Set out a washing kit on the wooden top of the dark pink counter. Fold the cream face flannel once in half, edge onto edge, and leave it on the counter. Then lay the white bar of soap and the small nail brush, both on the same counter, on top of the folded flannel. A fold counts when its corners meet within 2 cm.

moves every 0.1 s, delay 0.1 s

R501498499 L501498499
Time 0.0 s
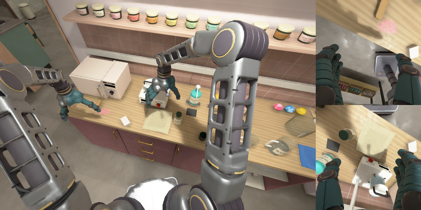C553 R512707417500600500402500480202t500381732i537616735m500616735r463616735e559555337 L361724396500600500598500520202t500620732i537383734m500383734r463383734e394572310

Li500497499r500497499
Li500483493r500483493
R501499499 L501498499i500472487r500472487
Li500464478r500464478
Li500474482r500474482
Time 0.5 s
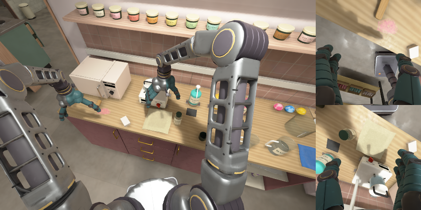C553 R512707417500600500402500480202t500381732i537616735m500616735r463616735e559555337 L361724396500600500598500520202t500620732i537360725m500383734r463360725e394572310

Li500481485r500481485
hold
Li500495496r500495496
hold
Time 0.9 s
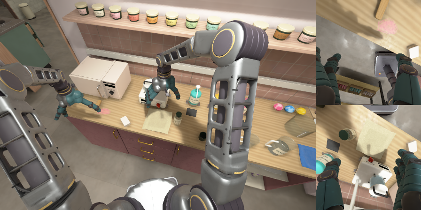C553 R512707417500600500402500480202t500381732i537616735m500616735r463616735e559555337 L361724396500600500598500520202t500620732i537337707m500383734r463337707e394572310

Ri500504499r500504499
Ri500517493r500517493
Ri500527487r500527487
Ri500531483r500531483
Ri500522486r500522486
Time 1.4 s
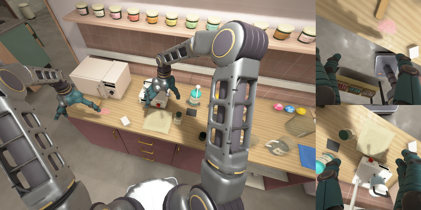C553 R512707417500600500402500480202t500381732i537633728m500616735r463633728e559555337 L361724396500600500598500520202t500619732i537336706m500383734r463336706e394572310

Ri500520485r500520485
Ri500513489r500513489
hold
Rt500501500 Lm500501500
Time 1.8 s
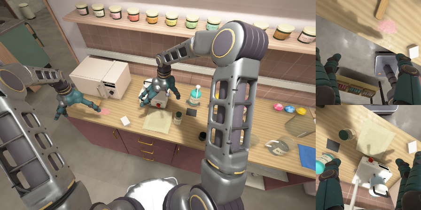C553 R512707417500600500402500480202t500380732i537662708m500616735r463662708e559555337 L361724396500600500598500520202t500619732i537336706m500383734r463336706e394572310

R501499497500499500500t500506500m500494500 L506498498500498500500t500494500m500506500
R501501494500496500500t500511500m500489500 L514498498499496500500t500488500m500512500
R501503489500493500500t500511500m500489500 L525499497498493499500t500489500m500512500
R502504486501490500500t500509499m500489499 L535500496497489499500t500491500m500511500
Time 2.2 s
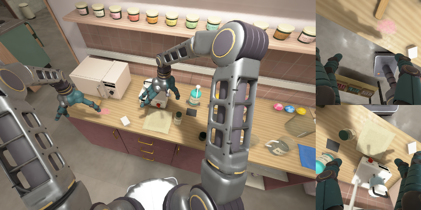C553 R512707416500600500403500477194t500387732i537659711m500609735r463659711e559555337 L363724396501600500597499523194t500613732i537336706m500391735r463336706e395571311

R502506483501487500500t500507499m500489499 L544501495496486499500t500493500m500511500
R502508479500485499500t500506500m500489500 L552500495495484498500t500494500m500511500
R501509477500483499500t500507500m500488500 L556501494495483497500t500494499m500511500
R500509476500482500500t500508500m500487500 L558502495495482496500t500493499m500511500
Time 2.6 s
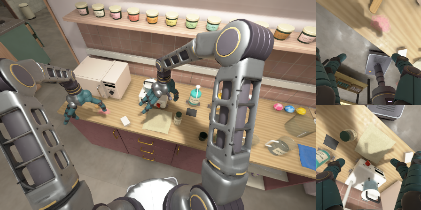C553 R512710410501600501408501461169t500397732i537659711m500595734r463659711e560553335 L380725395504600495591499541168t500602733i537336706m500406735r463336706e403569314

R500508476500482500500t500508500m500488500 L557502493495482496500t500492500m500511500
R501509476500483499500t500508500m500488500 L557501493495482496500t500491500m500511500e517501510
R500509476500483499500t500508500m500488500 L556501493496482495500t500491500m500512500
R500509475500483500500t500509500m500488500 L556502494496482495500t500491500m500512500
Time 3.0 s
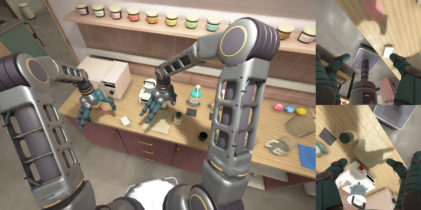C553 R512714400502600502421502438145t500406732i537659711m500579734r463659711e562552333 L403726393510599491577498564146t500594732i537336706m500419735r463336706e412566317

R500509475500482500500t500510499m500488500 L556502494497482494500t500491500m500512500
R501509476500482500500t500510499m500488500 L557502493497483494500t500491500m500512500
R501510476500483500500t500510500m500488500 L555501493498482494500t500490500m500512500
R501510476500483500500t500511500m500488500 L555501493498482494500t500490500m500512500
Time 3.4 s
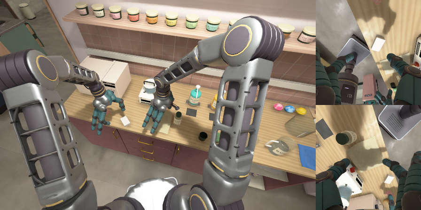C553 R512719391502600503440504420119t500417732i537659711m500564734r463659711e563550332 L426728391519598490557497582121t500584732i537336706m500435735r463336706e419565319

R502514476500483500500t500511500m500488500 L555503493499483494500t500489500m500512500
R504517477500482500500t500510500m500488500 L555506493499484494500t500490500m500512500e507502503
R506524479500483500500t500511500m500488500 L553512494500485494500t500490500m500512500
R509529483501485500500t500512500m500488500 L548518496500488495500t500489500m500512500
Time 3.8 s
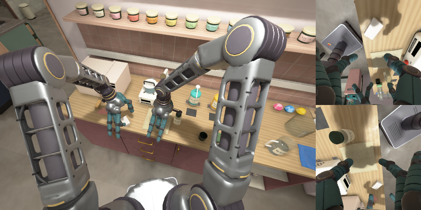C553 R513725382502600504462505407092t500429732i537659711m500549735r463659711e564551332 L449730389528596494534496594094t500572732i537336706m500449735r463336706e425562320

R511532489501489500500t500512500m500488500 L541522497500492496500t500488500m500513500
R512531494500493500500t500512500m500495500 L534525499500495497500t500488500m500506500
R511526499t500512500m500496500 L526524500t500488500m500505500
R510521501t500512500 L518521500501499499500t500488500
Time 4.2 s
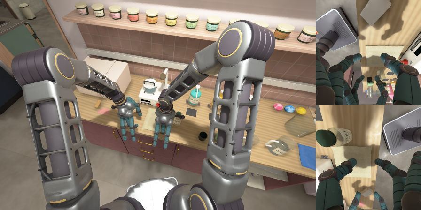C553 R517738377501600505479505402065t500443732i537659712m500536734r463659711e561555337 L466738388533594497520496598067t500559732i537336706m500464735r463336706e429566324

R508515501t500512500 L512515500t500487500
R505510500t500512500 L508511499t500487500
R502504500t500501500m500498500 L504506499t500499499m500502499
Rt500505498i500503497m500489497r500503497 Lt500494498i500504504m500511497r500504504
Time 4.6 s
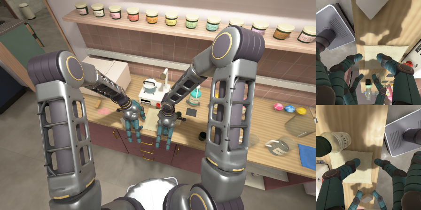C553 R520746378501600505479505402049t500457732i537659712m500534734r463659711e560560341 L473746388534594498518496598050t500544732i537336706m500466735r463336706e431571328

Rt500503500i500505495m500500501r500505495 Lt500496500i500500501m500501500r500500501
Rm500503501 Lm500497501
Rt500503501i500507494 Lt500496501i500499499r500499499
R500499499 Lt500497500i500499499r500499499
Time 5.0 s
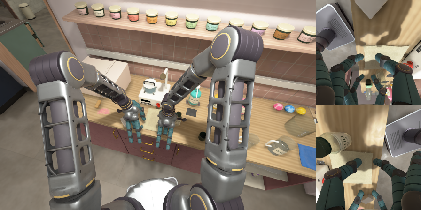C553 R520746378501600505479505402043t500461731i537658712m500532735r463658712e560560342 L473747388534594498519495598042t500539732i537337707m500469734r463337707e431572329

Rt500502500i500506494 Li500498498r500498498
R499498498i500502498 L500497498
Ri500502498
Ri500505495 Li500497497r500497497
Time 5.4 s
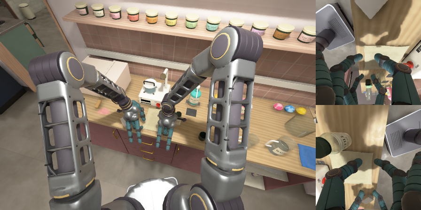C553 R520746378501600505479505402042t500463732i537661710m500533735r463658712e560560342 L473746388534594498519495598042t500537732i537338709m500467734r463338709e431571328

Ri500505496
L499499499
R500500499i500502498 L499500499i500496496r500496496
R501505500500499500500 L501505499
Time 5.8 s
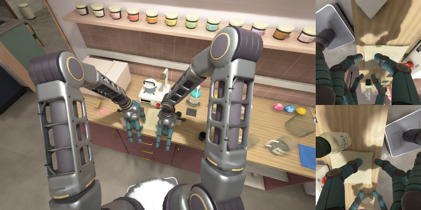C553 R520746378501600505479505402042t500463732i537664707m500533735r463658712e559560342 L473746388534594498519495598042t500537732i537339709m500466735r463339709e431571328

R502511500 L502511500
R502515501 L503516501
R501515501 L502516501500499500500
R501512500 L501513499
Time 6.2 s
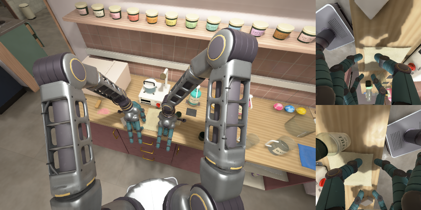C553 R521750379501600505480505402042t500463732i537664706m500533735r463658712e558563345 L473751389534594498519495598042t500537732i537339709m500466735r463339709e431575331

R500510499 L500510499
R500508499 L500508498
R500508498 L500508498
R500507499 L500507499
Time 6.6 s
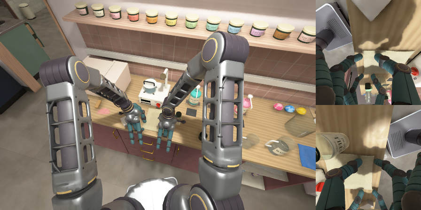C553 R521756379501600505480505402042t500463732i537664707m500533735r463658712e555566347 L474756389534594498518496598042t500537732i537339709m500466735r463339710e431579333

R499506499 L500506500
L500503499
R500500499
hold
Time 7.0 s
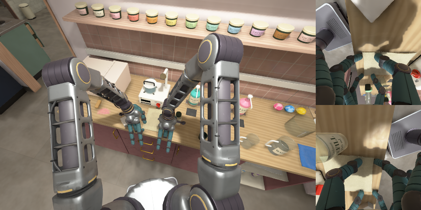C553 R521758379501600505480505402042t500463732i537664707m500533734r463658712e553568349 L474758389534594498518496598042t500536732i537339709m500466734r463339710e431581335

Rt500501500m500501500
hold
R500501499
R500502499
Lm500499501
Rm500501501
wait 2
Rt500503500m500498501 Lt500497500i500497497m500502501r500497497
Rt500505500m500496501 Lt500495500m500504501
hold
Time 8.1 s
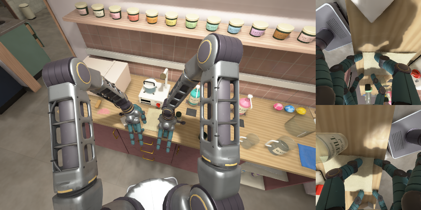C553 R521759379501600505480505402042t500464732i537664707m500533734r463658712e553568349 L474758389534594498518496598041t500536732i537339710m500467734r463339710e431581335

Rt500505500m500495500 L500502500t500495500m500505500
Rt500505500m500495500 Lt500495500m500506500
Rt500505500m500495500 Lt500495500
Rt500505500m500495500 Lt500495500m500505500
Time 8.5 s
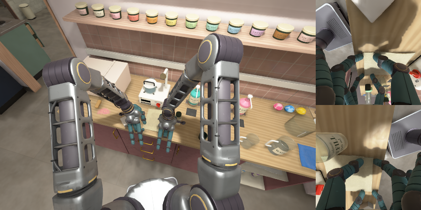C553 R521759379501600505480505402033t500468732i537664707m500529734r463658712e553568349 L474758389534594498518496598032t500531732i537340711m500470735r463340711e431581335

Rt500505500m500496500 Lt500495500m500505500
Rt500505500m500496500 Lt500495500m500505500
Rt500499500m500496500 Lt500495500m500505500
Rm500496500 Lt500495500m500505500
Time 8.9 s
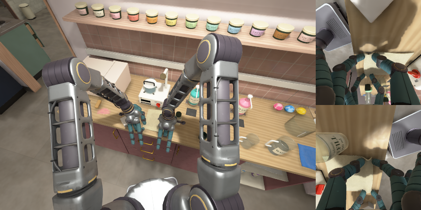C553 R521759380501600506480506402023t500473732i537664707m500524734r463658712e552568349 L474758389534594498518495598022t500526732i537340711m500476734r463340711e431581335

Rm500496500 Lt500495500m500505500
Rm500496500 Lt500499500m500505500
Rm500496500 Lm500505500
Rm500496500 Lm500505500
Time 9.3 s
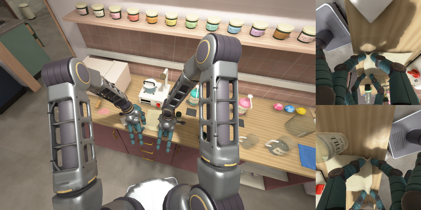C553 R521759379501600506480506402020t500472731i537664707m500520734r463658712e551568349 L474758389534594499518495598014t500523732i537340711m500480735r463340711e431580335

Rm500496500 Lm500506500
Rm500496500 Lm500506500
Rm500495500 Lm500507500
Rm500495500 Lm500507499
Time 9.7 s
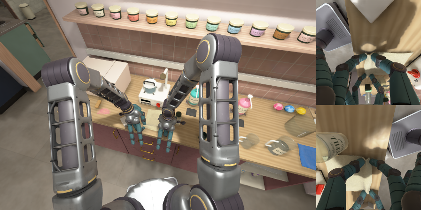C553 R521759380501600506480506402016t500471731i537664707m500515734r463658712e551568349 L474758389534594499518495598012t500524732i537340711m500484735r463340711e431580335

Rm500495500 Lm500508499
Rm500495500 Lm500508499
Rm500494500 Lt500494498i500496497m500510496r500496496
Rm500494499 Lt500484494i500501500m500523488r500501500
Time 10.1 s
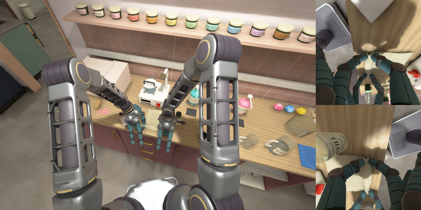C553 R521759379501600506480506402012t500471731i537664707m500511735r463658712e552568349 L474758389534594498518495598009t500524732i537340711m500487736r463340711e431580335

Rt500505499i500498502m500491496r500506495 Lt500476490i500506505m500535481r500505504
Rt500515495i500493506m500478489r500501499 Lt500477490i500510508m500535480r500508506
Rt500523491i500490508m500467481r500496503 Li500510508r500507505
Rt500522491i500490508m500468481r500490508 Li500510508m500534481r500505503
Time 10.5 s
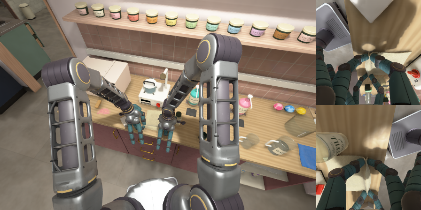C553 R521759379501600506480506402002t500474731i537662709m500504733r463659711e552568349 L474758389534594499518495598000t500519730i537345714m500492734r463351719e431581335

Ri500490508m500469482r500491507 Li500511507r500501501
Ri500490507r500494504 Li500510506r500498499
Ri500489507r500496503 Li500507504
Ri500489507r500497502 Li500509505r500498499
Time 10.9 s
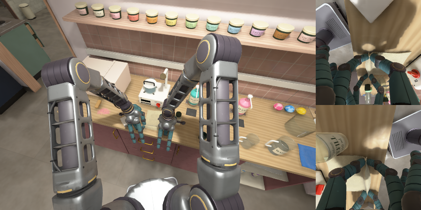C553 R521759379501600506480506402001t500475730i537649719m500504733r463646722e552568349 L474758389534594499518495598000t500519730i537359724m500492734r463359725e431581335

R500500498i500489506r500496503 Li500509505
R500497497i500489506r500498501 L500498496i500508504
R500493495i500491505 L500494495i500505502e496499499
R500488494i500491504r500499500 L500489494i500505502e496496497
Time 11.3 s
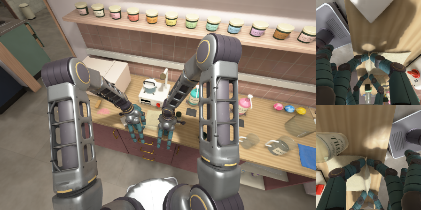C553 R521759379501600506480506402001t500475730i537634728m500504733r463641725e552568349 L474758389534594499518495598000t500519730i537369729m500492734r463360725e431580334

R499485493r500496502 L499484493t500481492i500505502m500531484r500499499e498492495
R499483489i500495502r500494503 L499481490t500486495i500507503m500523489r500501500e501488493
R499482486r500493504 L499481486t500491497i500508503m500516493e499486491
R497482482r500494503 L499482481i500504501r500496497e499487491
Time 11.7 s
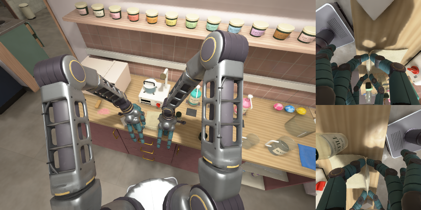C553 R521754376501600505480505402001t500475730i537625732m500504733r463637726e554563345 L474753386534594499518495598000t500520731i537375732m500492734r463364728e429576331

R497484480499499500500r500494503 L498484479i500499500m500516493r500492495e498488491
R497487480 L497486480499501500500i500497499
R498489482499500500500r500496502 L498488481498501500500
R497490484 L499489484t500489496i500499499m500518492r500493496
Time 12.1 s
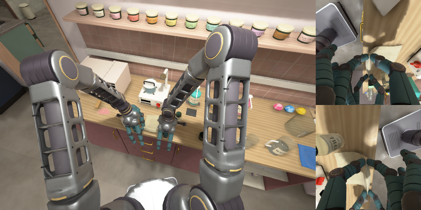C553 R520747370501600505481505402001t500475730i537624732m500504733r463630730e555557340 L473747379534594499518495598001t500520731i537377733m500491734r463365729e428569326

R498491487r500497501 L499491487
R499493489 L499493490t500487495m500521490
R500496492499500500500r500498500 L499495493t500491497m500516493
Rr500498501 L500497496
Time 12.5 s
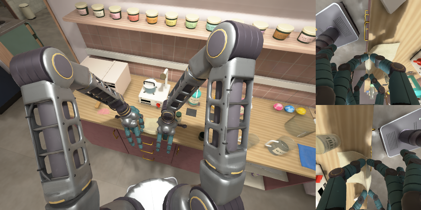C553 R519744364501600505480505402001t500475730i537624732m500504733r463626732e554554337 L473744374534594498518496598000t500520731i537377732m500491734r463359725e428565323

R500499498499500500500
Lt500490496
Rr500499500
hold
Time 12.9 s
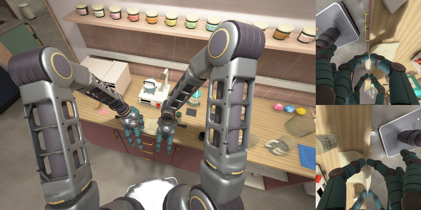C553 R519744364501600504480504402001t500475730i537624732m500504733r463625732e555554337 L473744373534594497519496598001t500520731i537377732m500491734r463359725e428564322

hold
R501498504 L501498503499500500500
R503498510499500500500 L502498509
R506499517 L504499515t500489496i500499500m500518492
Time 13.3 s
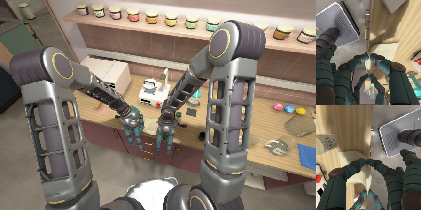C553 R519744365501600504480504402001t500475730i537624732m500504733r463624732e556554337 L473744374534594496518497598001t500520731i537376732m500491734r463358725e428565323

R508500521498500501500 L505500517499501500500t500490496m500516492
R508501524 L505501519
R507503525499500501500 L505502521499500501500
R505507524 L505506521
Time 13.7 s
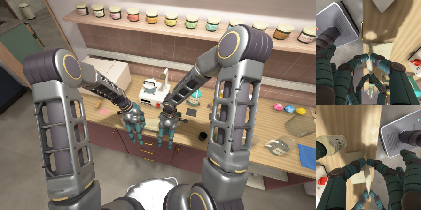C553 R522744374500600501481501402001t500475730i537624732m500504733r463624732e564558340 L474744381534594494519499598001t500520731i537375732m500491734r463358725e431568326

R505510522500500500500 L505509521500500500500t500488495m500520490
R504512518 L502513518t500486494m500523488
R502513514 L501514514i500501501m500522489
R501513510501500500500 L501514509501500500500m500523489
